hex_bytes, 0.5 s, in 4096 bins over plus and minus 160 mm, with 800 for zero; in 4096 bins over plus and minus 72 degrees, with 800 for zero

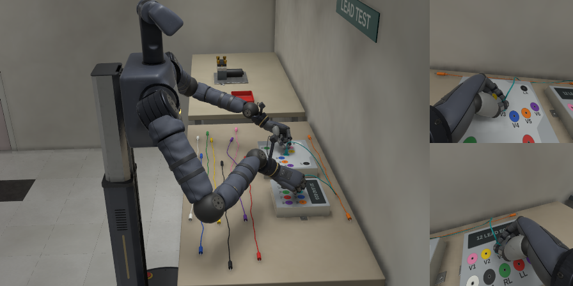R 287 930 1575, 36 77 53, 83 -1 -56, 0, tips 19 37 124, 17 55 124, 7 44 69, -10 41 61, -22 40 55. L 279 929 1894, 21 70 -69, -96 2 -27, 0, tips 18 -39 124, 17 -55 125, 6 -45 63, -10 -43 56, -22 -42 51. Base. Camera 1008, -1 43 90, 100 2 0

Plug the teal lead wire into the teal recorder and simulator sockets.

8B583268E7FD7F47ECF6482F77A8238028758178008008008008008008008008008D17D368E8097E8808E3F7F190A8387DC7188258018138838038258527FA81F84C800800800
